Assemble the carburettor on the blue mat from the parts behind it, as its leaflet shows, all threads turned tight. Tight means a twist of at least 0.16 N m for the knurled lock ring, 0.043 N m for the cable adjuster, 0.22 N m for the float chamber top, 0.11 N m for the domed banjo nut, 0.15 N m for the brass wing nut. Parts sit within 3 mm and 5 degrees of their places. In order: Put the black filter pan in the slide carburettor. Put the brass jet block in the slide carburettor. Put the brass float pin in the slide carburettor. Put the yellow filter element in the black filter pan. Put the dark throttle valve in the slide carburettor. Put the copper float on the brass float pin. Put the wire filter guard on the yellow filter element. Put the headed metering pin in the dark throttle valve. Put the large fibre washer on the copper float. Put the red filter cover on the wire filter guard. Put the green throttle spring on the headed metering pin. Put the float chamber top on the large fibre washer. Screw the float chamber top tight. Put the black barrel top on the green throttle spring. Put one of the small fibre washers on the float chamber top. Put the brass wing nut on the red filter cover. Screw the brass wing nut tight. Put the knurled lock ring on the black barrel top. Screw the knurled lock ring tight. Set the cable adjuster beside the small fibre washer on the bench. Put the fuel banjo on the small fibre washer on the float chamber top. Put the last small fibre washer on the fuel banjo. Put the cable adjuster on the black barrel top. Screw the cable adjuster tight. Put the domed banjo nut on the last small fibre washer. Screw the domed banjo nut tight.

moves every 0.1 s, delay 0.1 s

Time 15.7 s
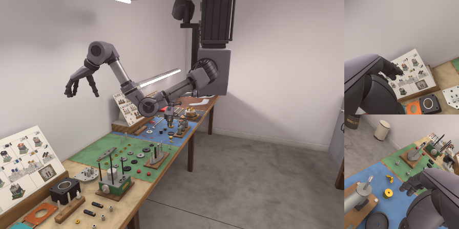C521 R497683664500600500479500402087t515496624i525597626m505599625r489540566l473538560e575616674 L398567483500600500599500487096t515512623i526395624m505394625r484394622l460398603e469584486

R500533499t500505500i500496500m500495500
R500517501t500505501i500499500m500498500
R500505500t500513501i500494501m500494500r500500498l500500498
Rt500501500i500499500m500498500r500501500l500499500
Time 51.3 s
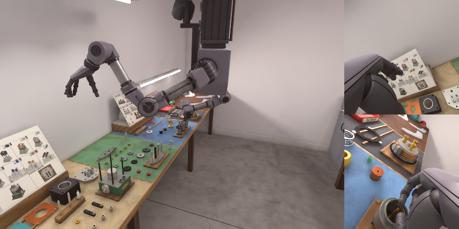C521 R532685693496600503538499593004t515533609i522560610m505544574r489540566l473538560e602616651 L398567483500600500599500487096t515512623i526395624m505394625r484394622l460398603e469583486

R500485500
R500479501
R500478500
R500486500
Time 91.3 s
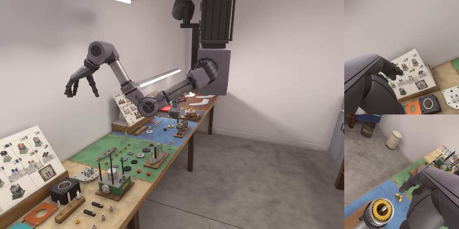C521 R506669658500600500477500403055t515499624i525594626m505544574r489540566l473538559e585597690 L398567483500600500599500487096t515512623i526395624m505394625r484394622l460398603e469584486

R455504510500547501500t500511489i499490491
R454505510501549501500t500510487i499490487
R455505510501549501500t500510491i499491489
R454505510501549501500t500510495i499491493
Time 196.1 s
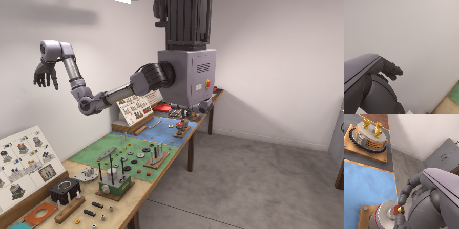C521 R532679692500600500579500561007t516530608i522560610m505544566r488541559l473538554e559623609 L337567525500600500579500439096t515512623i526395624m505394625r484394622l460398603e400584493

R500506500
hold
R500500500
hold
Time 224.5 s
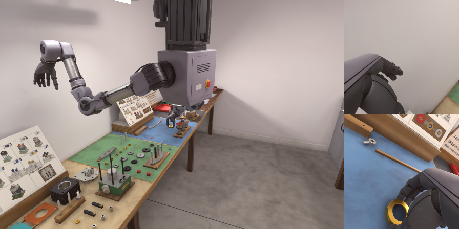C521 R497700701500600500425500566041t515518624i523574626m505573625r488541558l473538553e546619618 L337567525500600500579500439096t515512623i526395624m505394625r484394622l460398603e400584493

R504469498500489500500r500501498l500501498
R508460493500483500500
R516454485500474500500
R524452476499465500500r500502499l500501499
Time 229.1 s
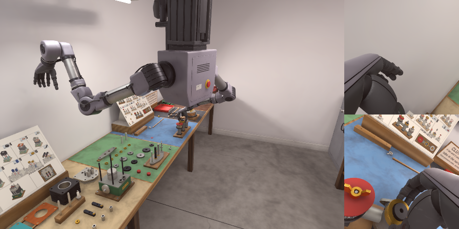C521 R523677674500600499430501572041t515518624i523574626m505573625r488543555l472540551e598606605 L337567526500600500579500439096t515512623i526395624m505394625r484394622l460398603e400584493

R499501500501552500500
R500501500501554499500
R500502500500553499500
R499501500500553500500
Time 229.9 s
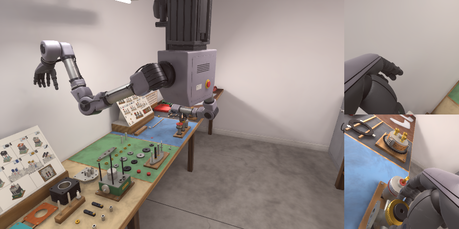C521 R523677674499600500570500572041t513517624i523573625m505573625r488543555l472540551e558629596 L337567525500600500579500439096t515512623i526395624m505394625r484394622l460398603e400584493

R499501500499553500500
R499501500499541500500
R499501501500520499500
R499501501500506499500
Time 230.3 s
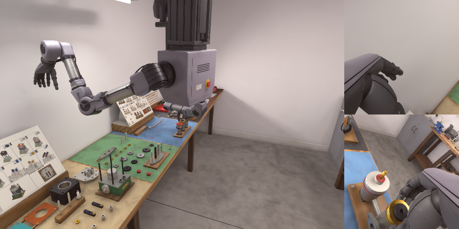C521 R523677674500600500599500516041t514517624i523573626m505573625r488543555l472540551e546627604 L337567526500600500579500439096t515512623i526395624m505394625r484394622l460398603e400584493

hold
hold
R499501501500501501500t502508499i500496499m500496499
R499501501500503501500t501500500i500499500m500499500
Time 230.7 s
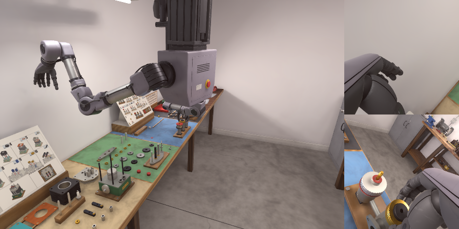C521 R523677674500600500599500513041t514517624i523573626m505573625r488543555l472540551e545626604 L337567525500600500579500439096t515512623i526395624m505394625r484394622l460398603e400584493

R499501501500504500500t500499500i500501500m500501500
R499501501500500500500
R499501500500481500500t500499500i500501500m500501500
R499501500500461500500i500501500
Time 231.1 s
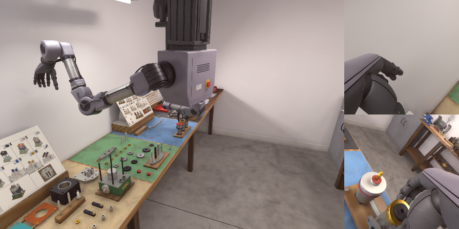C521 R523677675500600500599500514045t514516624i523575626m505576625r488543555l472540551e546627603 L337567526500600500579500439096t515512623i526395624m505394625r484394622l460398603e400583493

R500501499500451500500t500498500i500502500m500501500
R500500500500450501500t500499500
R500500500501449501500
R500500500501449501500t501501500i500501500r500499503l500499502
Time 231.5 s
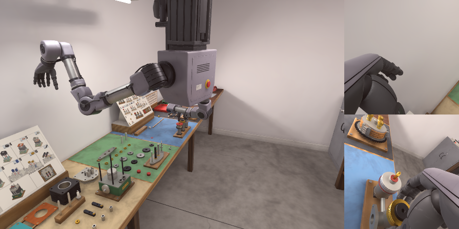C521 R522677675500600499566500575047t514515624i523577626m505577626r488543555l472540551e564628594 L337567525500600500579500439096t515512623i526395624m505394625r484394622l460398603e400583493

R500500500500450501500r500499505l501498505
R500499500500449501500t501502500r500499505l501498506
R500499500500449501500r500499505l500499505
R500500500500449501500r500498504
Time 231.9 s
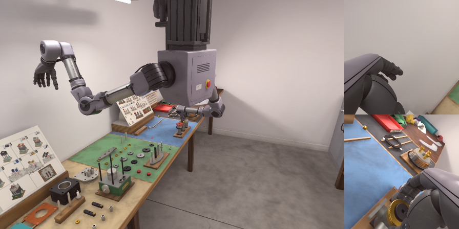C521 R522678674501600500497500600047t515515624i523578626m505577626r488542560l473538556e586619595 L337567525500600500579500439096t515512623i526395624m505394625r484394622l460398603e400583493

R500500500500449501500r500498503
R501499500500449501500
R501498501500454501500
R500499501499459501500t500502500
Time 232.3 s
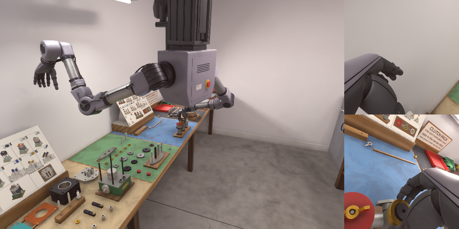C521 R522678674501600501430500571047t515515624i523578626m505577626r489540564l473538558e599603608 L337567525500600500579500439096t515512623i526395624m505394625r484394622l460398603e400583493

R500500500499461501500
R501499501499462500500
R501499501499461500500
R500499501499458500500
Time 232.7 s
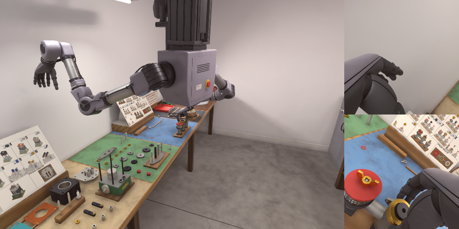C521 R523678674501600501402501521046t515516625i523578626m505577626r489540564l473538558e598595620 L337567525500600500579500439096t515512623i526395624m505394625r484394622l460398603e400583493

R499498500499454501500
R499498500499452501500t499500500
R499498499498451500500t499500500i500499500m500499500r500500502l500500502
R499498499498466500500i500495500m500495500
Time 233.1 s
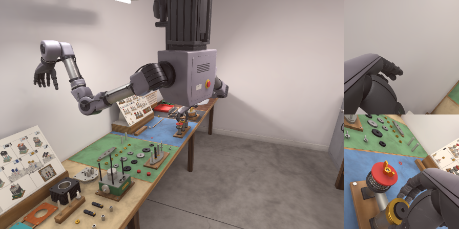C521 R523678674500600502411501455046t515517625i523578626m505577626r489540564l473538558e582602626 L337567526500600500579500439096t515512623i526395624m505394625r484394622l460398603e400584493

Rt501500500i499495500
R501500499499499499500i499494500m500494500
R500500500499503499500t501505499i500498499m500498499
R501500500500504499500t501511499i500496499m500497499r500500498l500500498
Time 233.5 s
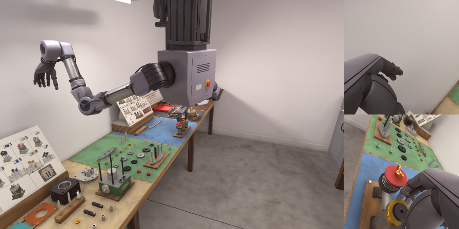C521 R522677674500600500422500438044t515515625i523574626m505573626r489540566l473538560e579604626 L337567525500600500579500439096t515512623i526395624m505394625r484394622l460398603e400583493

R501500500500505500500t501517498i500495499m500495498r500500497
R500500500500519500500i499493499m500493498l500500497
R500500500500539500500t502516498i499492499m500492498r500500497
R500500500500547500500t502514498r500500497l500500498
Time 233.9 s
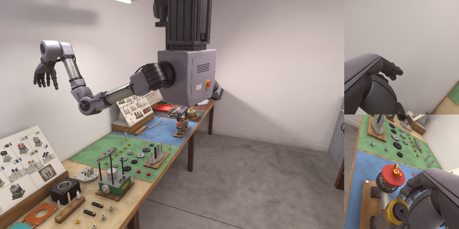C521 R523677674500600500410501456041t514517625i523574625m505573625r489540563l473538557e588599625 L337567526500600500579500439096t515512623i526395624m505394625r484394622l460398603e400583493

R500501500500546500500t502515498l500500498
R500501500500543500500t502515497r500500497l500500498
R500501500500540501500l500500498
R500501499500539501500r500501497l500501498
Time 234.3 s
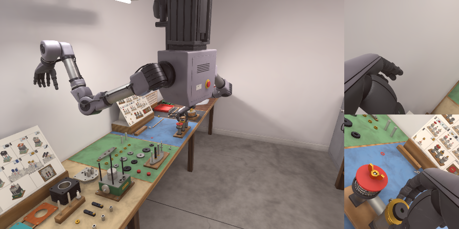C521 R523677674501600499402501521041t514517625i523574626m505573625r489540559l473538555e599595618 L337567525500600500579500439096t515512623i526395624m505394625r484394622l460398603e400583493

R499500499501540500500
R499500500501543500500r500501498l500501498
R499501500501546500500
R499501500501549500500
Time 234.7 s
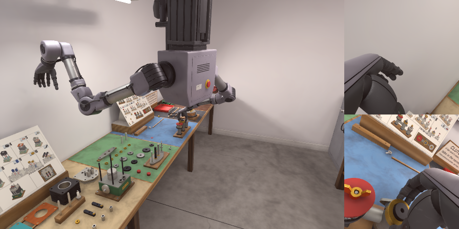C521 R523677674500600499431501572041t514517624i523574626m505573625r488541557l473539552e598606605 L337567525500600500579500439096t515512623i526395624m505394625r484394622l460398603e400584493

R499500500501553500500r500502499l500501499
R499500501501554500500
R499501501500556499500
R499500501500556499500
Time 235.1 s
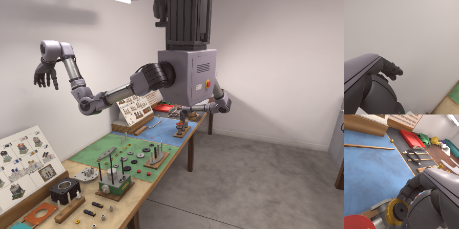C521 R523678674499600500501500600041t513517624i523573626m505573625r488543556l472540551e580622594 L337567525500600500579500439096t515512623i526395624m505394625r484394622l460398603e400584493

R499500501500555499500
R499500501500555499500t504517498
R499500501499555499500
R499500500499555499500
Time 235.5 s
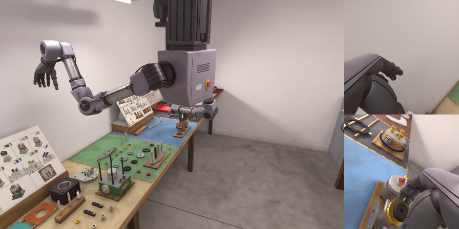C521 R523678674499600500573501569041t513516624i523573625m505572625r488543556l472540551e557628596 L337567525500600500579500439096t515512623i526395624m505394625r484394622l460398603e400584493

R499500500500554499500
R499500501500536499500
R499499501499515499500
R499500501
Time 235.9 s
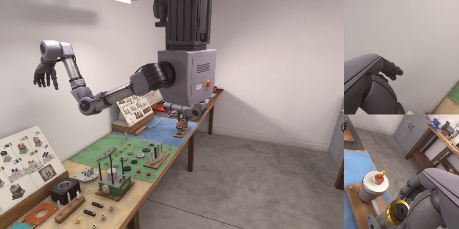C521 R523678674500600501599500514041t513517625i523573625m505573625r488543556l472540551e546627604 L337567525500600500579500439096t515512623i526395624m505394625r484394622l460398603e400584493

Rt505517497
Rt504513498i499494499m500494498
R499500501500501500500t501505500i500498500m500498500
R499500502500503500500t499500500i500501500m500501500
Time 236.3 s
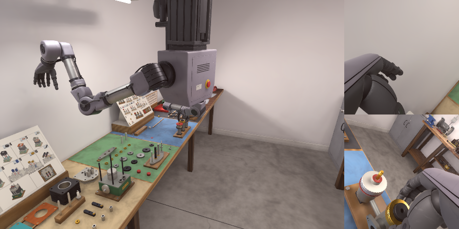C521 R523678674500600500599500513042t514517625i523573626m505573625r488543556l472540551e545626604 L337567525500600500579500439096t515512623i526395624m505394625r484394622l460398603e400583493

R499500501500503500500t500499500
R499500501500501500500i500501500m500501500
R499500500500484500500t501499500i500501500
R499500501500463500500t501498500i500502500m500502500
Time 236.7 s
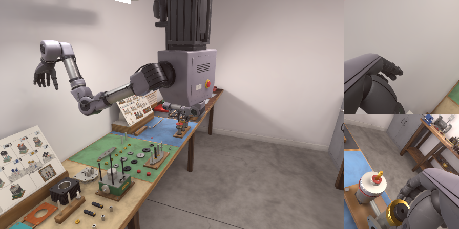C521 R523678675500600500599500513045t513515625i523575626m505575626r488543556l472540551e546627604 L337567525500600500579500439096t515512623i526395624m505394625r484394622l460398603e400583493

R500501499500451500500
R499500500500450500500t500499500
R500500500500449500500t500501500i500501500m500501500r500498504l500499503
R500500500500449500500t501502500r500499505l501498505
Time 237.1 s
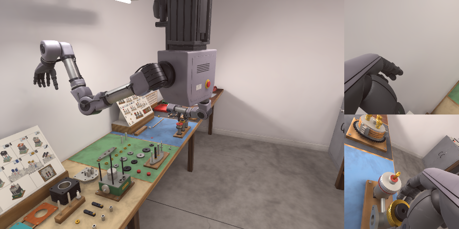C521 R523678675500600500568500574048t514513625i523577626m505577626r488543556l472540551e563628594 L337567525500600500579500439096t515512623i526395624m505394625r484394622l460398603e400583493

R500500499500448501500t501503500r500499505l501498506
R500499499500450501500r500499505
R500499500500450501500r500499504
R500500500500449501500r500499503l500500501
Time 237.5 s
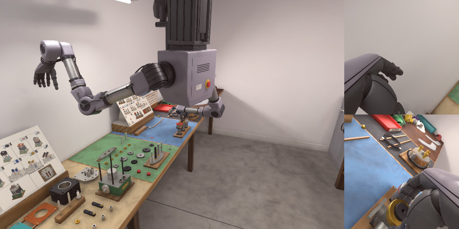C521 R522678674501600500499500600047t515515625i523577626m505577626r489541563l473538558e585619595 L337567525500600500579500439096t515512623i526395624m505394625r484394622l460398603e400583493

R500500500500449501500
R500499500500449501500
R500499501499454501500
R501499501499459501500
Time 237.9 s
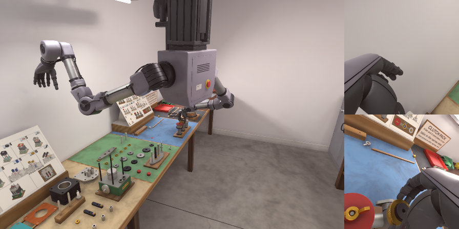C521 R522678674501600501431500572047t515515625i523577626m505577626r489540564l473538558e599604607 L337567525500600500579500439096t515512623i526395624m505394625r484394622l460398603e400583493

R501500501499461501500
R502500501499461500500t500502500
R500499501499462500500
R500499501499458500500t500501500
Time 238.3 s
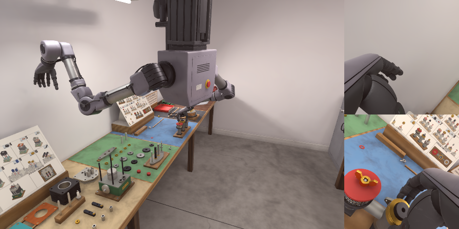C521 R523678674501600501403501523046t515516625i523577626m505577626r489540564l473538558e598595619 L337567525500600500579500439096t515512623i526395624m505394625r484394622l460398603e400583493

R499498500499454501500
R499498499499451501500
R499498499499449500500i500499500m500499500r500500502l500500501
R499498499498463500500i500495500m500495500
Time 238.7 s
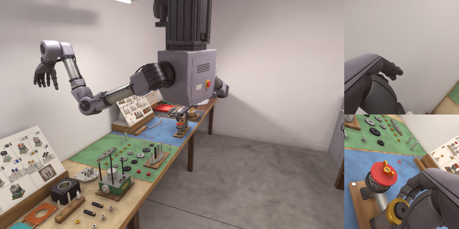C521 R523678674500600502410501456046t515516625i523577626m505577626r489540565l473538558e583602625 L337567525500600500579500439096t515512623i526395624m505394625r484394622l460398603e400584493

Ri499494500m500494500l500500501
R500500500499498499500i499494500m500494500
R500500500499503499500t500502499i500498499m500499499
R501500500499504500500t500509499i500496499m500497499r500500499l500500499
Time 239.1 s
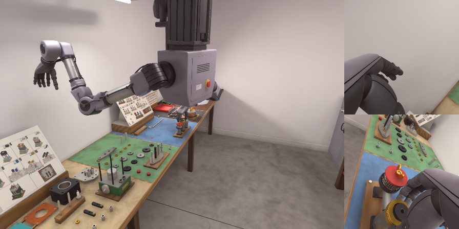C521 R522678674500600500422500438043t515515625i523574626m505573626r489540566l473538559e579604626 L337567525500600500579500439096t515512623i526395624m505394625r484394622l460398603e400584493

R501500500500504500500t501515498i500494499m500495498r500500497l500500497
R500500501500517500500t502517498i499492499m500493498
R500500501500537499500r500500497
R500500500500546499500t502516497i499491498m500492498r500500497l500500498
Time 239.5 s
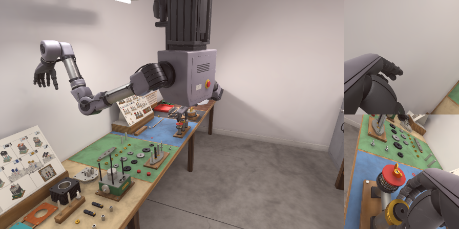C521 R523678674500600500411500455041t515517625i523574626m505573625r489540564l473538557e587600625 L337567525500600500579500439096t515512623i526395624m505394625r484394622l460398603e400583493

R500500500500545500500l500500498
R500500500501543501500r500500497l500500498
R500500500501541501500l500501498
R500500500500540501500r500501497l500501498
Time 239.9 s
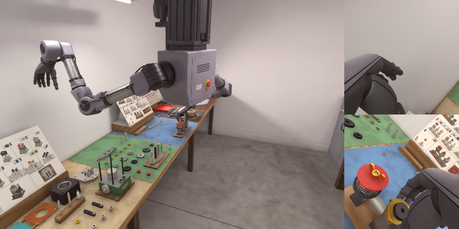C521 R523678674501600500402501518041t515517624i523574625m505573625r489541560l473538554e599595618 L337567525500600500579500439096t515512623i526395624m505394625r484394622l460398603e400583493

R499500500500540501500
R499500500501543500500r500501497l500501498
R499500500501545500500
R499500500501549500500
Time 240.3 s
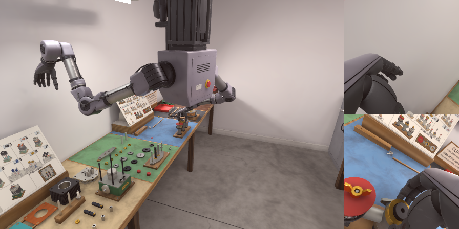C521 R523678674500600499430501571041t514517624i523574625m505573625r488542557l473539552e598606605 L337567526500600500579500439096t515512623i526395624m505394625r484394622l460398603e400584493

R500500501501553499500r500501499l500501499
R499500501500555499500
R499500501500556499500
R500500501501555499500
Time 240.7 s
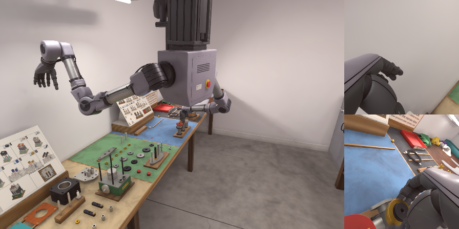C521 R523678675499600499499501600041t514517624i523573625m505572625r488543556l472540551e581622594 L337567525500600500579500439096t515512623i526395624m505394625r484394622l460398603e400584493

R499500500501556499500
R499500500500556499500
R499500500499555499500
R499500500499555499500t504517498m500493498
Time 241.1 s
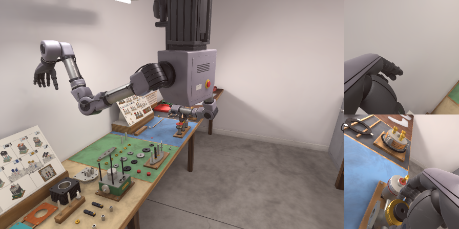C521 R523678675499600500571500570041t514516624i523573625m505572625r488543556l472540551e557629596 L337567525500600500579500439096t515512623i526395624m505394625r484394622l460398603e400584493

R499500500499554499500
R499499500500538499500
R499499501500516499500
hold
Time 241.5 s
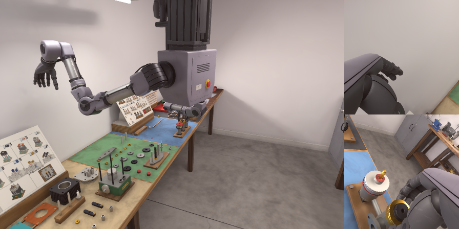C521 R523678674500600501599500515041t514517625i523573625m505573625r488543556l472540551e546627604 L337567525500600500579500439096t515512623i526395624m505394625r484394622l460398603e400584493

hold
R499500501499501500500t503510499i500495500m500495499
R499500501499503500500t500502500i500499500m500499500
R499500501500504500500t500499500i500501500m500501500
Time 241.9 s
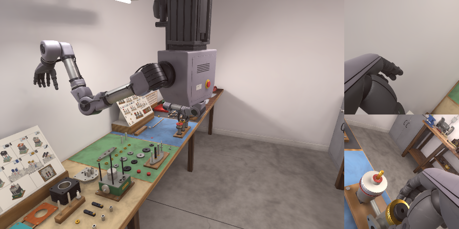C521 R523678674500600500599500512042t514517625i523574626m505573626r488543556l472540551e545626605 L337567525500600500579500439096t515512623i526395624m505394625r484394622l460398603e400583493

R499500501500500500500
R499500501500481500500t501499500i500501500m500501500
R499500500500461500500i500501500m500501500
R499500499500451500500t500498500i500502500m500501500
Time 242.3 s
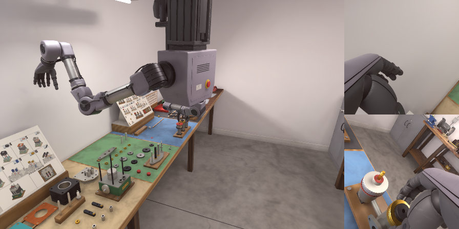C521 R523678675500600500596500529045t514515625i523575625m505575626r488543556l472540551e550628600 L337567526500600500579500439096t515512623i526395624m505394625r484394622l460398603e400583493

R499500500500449500500
R500500500500450500500t500499500
R500500499500449500500t500501500m500501500r500499502l500499501
R500500499500449501500t501502500r500499505l500499504
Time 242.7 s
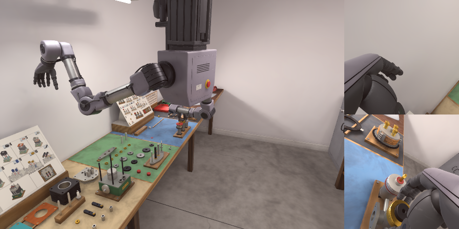C521 R523678675501600499551500586048t514513625i523577625m505576626r488543556l472540551e569627593 L337567525500600500579500439096t515512623i526395624m505394625r484394622l460398603e400583493

R500500500500449501500r500499505l501498505
R500500500500449501500t501502500r500499506l501498505
R499499500500450501500r500499505l500499504
R500499500500449501500
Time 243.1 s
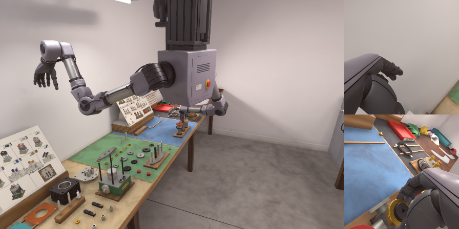C521 R522678674501600500478500597047t515515625i523577625m505577626r489541562l473538556e590615598 L337567525500600500579500439096t515512623i526395624m505394625r484394622l460398603e400583493

R501499500500451501500t500502500
R501499500499454501500
R500500500499459501500t500502499
R500500501499461501500t499502499
